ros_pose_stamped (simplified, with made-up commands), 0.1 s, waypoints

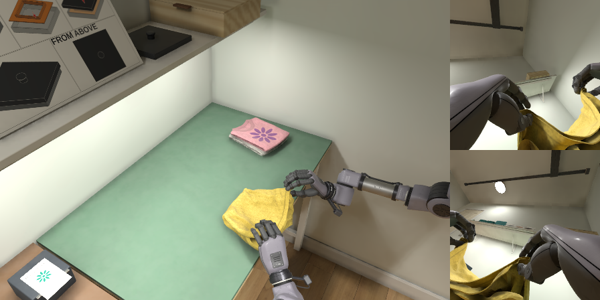R 586 -96 83, 76 63 -18, 14 11 98, 9, tips 15 38 123, 22 61 125, 5 63 125, -12 60 122, -31 62 109. L 583 95 82, 75 -64 -17, -13 11 -99, 11, tips 15 -37 123, 22 -62 125, 5 -63 125, -12 -61 121, -31 -62 109. Base. Camera 326 779 938, 40 -68 -61, -86 -51 1
right_pose: {position: {x: 0.5860, y: -0.0964, z: 0.0833}, orientation: {x: 0.329, y: 0.694, z: 0.580, w: 0.272}}
right_gripper: {position: 0.0093}
right_thumb: {thumb_x: 0.0153, thumb_y: 0.0376, thumb_z: 0.1230}
right_index: {index_x: 0.0217, index_y: 0.0611, index_z: 0.1248}
right_middle: {middle_x: 0.0050, middle_y: 0.0626, middle_z: 0.1248}
right_ring: {ring_x: -0.0120, ring_y: 0.0605, ring_z: 0.1219}
right_little: {little_x: -0.0311, little_y: 0.0617, little_z: 0.1093}
left_pose: {position: {x: 0.5831, y: 0.0955, z: 0.0825}, orientation: {x: -0.319, y: 0.695, z: -0.584, w: 0.271}}
left_gripper: {position: 0.0108}
left_thumb: {thumb_x: 0.0154, thumb_y: -0.0366, thumb_z: 0.1228}
left_index: {index_x: 0.0218, index_y: -0.0622, index_z: 0.1246}
left_middle: {middle_x: 0.0050, middle_y: -0.0627, middle_z: 0.1245}
left_ring: {ring_x: -0.0120, ring_y: -0.0611, ring_z: 0.1213}
left_little: {little_x: -0.0312, little_y: -0.0622, little_z: 0.1095}
base: {forward: 0.0000, left: 0.0000, turn_left: 0.000}

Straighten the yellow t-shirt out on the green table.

right_pose: {position: {x: 0.5858, y: -0.0966, z: 0.0832}, orientation: {x: 0.328, y: 0.697, z: 0.577, w: 0.271}}
right_gripper: {position: 0.0076}
right_thumb: {thumb_x: 0.0153, thumb_y: 0.0366, thumb_z: 0.1240}
right_index: {index_x: 0.0219, index_y: 0.0589, index_z: 0.1251}
right_middle: {middle_x: 0.0050, middle_y: 0.0587, middle_z: 0.1251}
right_ring: {ring_x: -0.0110, ring_y: 0.0545, ring_z: 0.1219}
right_little: {little_x: -0.0301, little_y: 0.0567, little_z: 0.1093}
left_pose: {position: {x: 0.5832, y: 0.0947, z: 0.0820}, orientation: {x: -0.320, y: 0.701, z: -0.579, w: 0.267}}
left_gripper: {position: 0.0110}
left_thumb: {thumb_x: 0.0154, thumb_y: -0.0356, thumb_z: 0.1248}
left_index: {index_x: 0.0220, index_y: -0.0600, index_z: 0.1249}
left_middle: {middle_x: 0.0050, middle_y: -0.0598, middle_z: 0.1249}
left_ring: {ring_x: -0.0120, ring_y: -0.0571, ring_z: 0.1213}
left_little: {little_x: -0.0302, little_y: -0.0562, little_z: 0.1095}
base: {forward: -0.0001, left: 0.0000, turn_left: 0.000}
